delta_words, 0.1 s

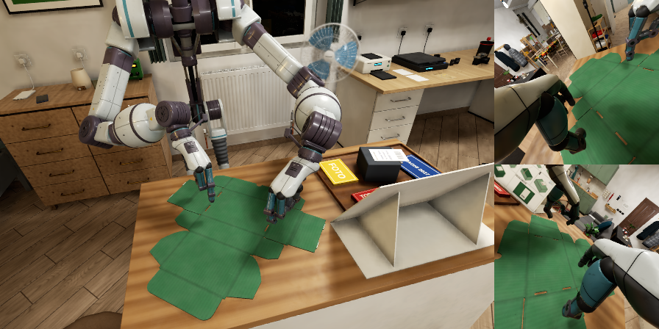R -168 560 677, 4 100 -8, 47 -9 -88, 65, tips 22 0 153, 21 116 155, 8 55 93. L 69 562 551, -6 100 -6, 65 8 75, 38, tips 23 -18 144, 22 -98 145, 9 -54 93. Base. Camera 640, -3 57 82, 100 5 0

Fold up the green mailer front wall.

R right 1 down 6 close 1i500500500m500500500 L right 1 down 8 open 1t500500500i500500500m500500501 B500500500
